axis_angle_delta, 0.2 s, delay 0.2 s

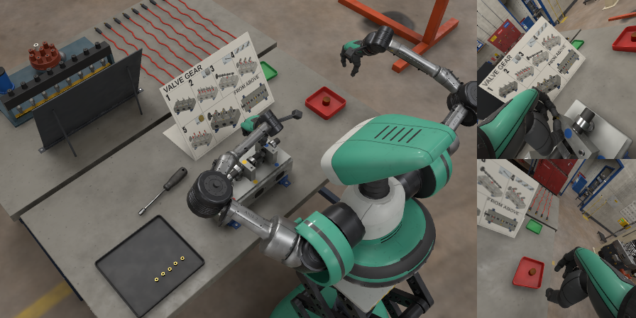R 472 -399 250, 0 0 -100, 97 -25 0, 23, tips 15 21 125, 15 73 125, 6 44 74, -10 40 66, -21 39 59. L 495 -2 154, -1 1 -100, -96 28 1, 0, tips 18 -35 106, 19 -55 108, 7 -44 63, -10 -42 56, -22 -41 51. Base. Camera -263 698 1404, 47 -38 -80, -65 -76 -2

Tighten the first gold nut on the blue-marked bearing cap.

right position: 0.0 0.0 0.0; gripper: 2.3; thumb: 0.0 0.0 0.0; index: 0.0 0.0 0.0; middle: 0.0 0.0 0.0; ring: 0.0 0.0 0.0; little: 0.1 0.0 0.0
left position: 0.2 -0.2 0.1; rotation: -0.02 0.00 -1.00 43.8; thumb: 0.0 -0.5 -0.2; index: 0.1 0.7 -0.4; middle: 0.0 0.1 0.0; ring: 0.0 0.0 0.0; little: 0.0 0.0 0.0
base: 0.0 0.0 0.0
